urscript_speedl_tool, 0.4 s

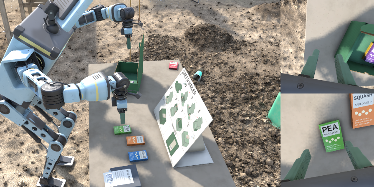R -79 1064 1299, 1 100 0, 16 0 -99, 72. L -60 1000 1932, 5 98 -19, 5 -20 -98, 34. Base. Camera 1948, 1 58 81, 100 -1 0

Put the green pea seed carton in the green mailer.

speedl(in_tool([-0.006, 0.021, 0.004, -0.01, 0.01, -0.02]), a=5) # right
rq_move(88) # right
speedl(in_tool([0.000, 0.000, 0.000, 0.00, 0.00, 0.00]), a=5) # left
rq_move(176) # left
set_base([0.000, 0.000, 0.000])
